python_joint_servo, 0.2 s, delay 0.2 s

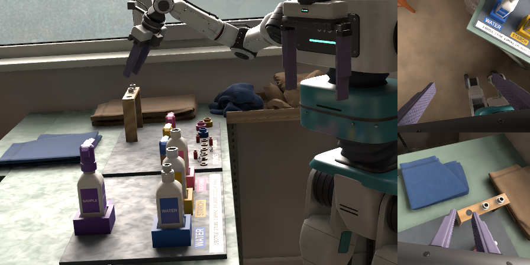R joints 134 117 -102 105 52 -99 -137, 272 -729 245, 23 -49 -84, -90 -43 0, 36. L joints 134 46 -105 113 -55 95 -115, 361 187 333, 0 0 -100, 0 -100 0, 128. Torso joints 393. Base. Camera 1236 1092 610, -53 -80 -27, -82 57 -6
right.servo_j([2.341, 2.034, -1.785, 1.836, 0.910, -1.730, -2.395])
right.gripper.move(0.036)
left.servo_j([2.343, 0.798, -1.830, 1.970, -0.967, 1.656, -2.012])
left.gripper.move(0.128)
torso.move(0.393)
base.move(0.000, 0.000, 0.000)

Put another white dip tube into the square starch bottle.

right.servo_j([2.334, 2.042, -1.757, 1.584, 0.867, -1.594, -2.561])
left.servo_j([2.345, 0.797, -1.828, 1.967, -0.965, 1.659, -2.013])
torso.move(0.392)
